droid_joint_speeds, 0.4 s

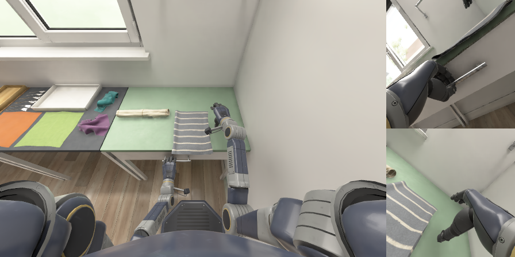R joints -51 14 53 94 8 -38 -21, 592 -122 931, 49 9 -87, 86 15 50, 96, tips 15 -12 123, 21 104 125, 4 106 126, -12 107 122, -28 104 102. L joints 13 -16 -24 55 15 47 -16, 411 119 711, 74 0 -67, -67 0 -74, 6, tips 16 -37 123, 21 -58 124, 4 -58 124, -12 -59 122, -27 -58 109. Torso joints 645. Base. Head 0 54. Camera 105 0 1496, 58 0 -81, 0 -100 0

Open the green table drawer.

[-0.01, -0.01, 0.00, 0.01, 0.00, 0.00, 0.01, 0.00, 0.000, 0.000, 0.000, 0.000, 0.000, 0.000, 0.000, 0.000, 0.000, 0.000, 0.000, 0.000, 0.000, 0.000, 0.000, 0.00, -0.01, 0.00, 0.00, 0.00, 0.00, 0.00, 1.00, 0.000, 0.000, 0.000, 0.000, 0.000, 0.000, 0.000, 0.000, 0.000, 0.000, 0.000, 0.000, 0.000, 0.000, 0.000, 0.000, -0.012, 0.000, 0.001, 0.00, 0.00]
